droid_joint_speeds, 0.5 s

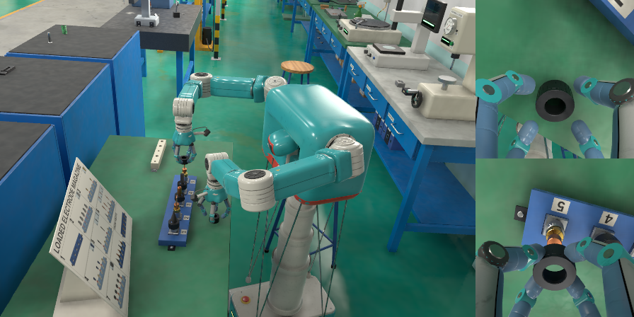R joints 75 49 -64 105 -92 94 -152, 444 -172 129, -1 1 -100, 74 67 0, 28, tips 0 -21 121, 20 0 121, 0 21 122, -21 0 122. L joints 84 33 -88 106 -97 74 66, 383 63 31, 1 -1 -100, 91 -41 1, 50, tips 0 31 123, 32 0 123, 0 -32 123, -32 0 123. Torso joints 460. Base. Camera 706 1149 936, -29 -81 -51, -95 30 7

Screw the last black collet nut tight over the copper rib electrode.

[-0.13, -0.04, -0.08, -0.01, -0.15, -0.13, -0.02, 0.89, 0.000, 0.000, 0.000, 0.000, 0.000, 0.000, 0.000, 0.000, 0.000, 0.000, 0.000, 0.000, -0.06, -0.02, -0.01, -0.03, -0.06, -0.01, -0.01, 0.60, 0.000, 0.000, 0.000, 0.000, 0.000, 0.000, 0.000, 0.000, 0.000, 0.000, 0.000, 0.000, 0.004, 0.000, 0.000, 0.000]
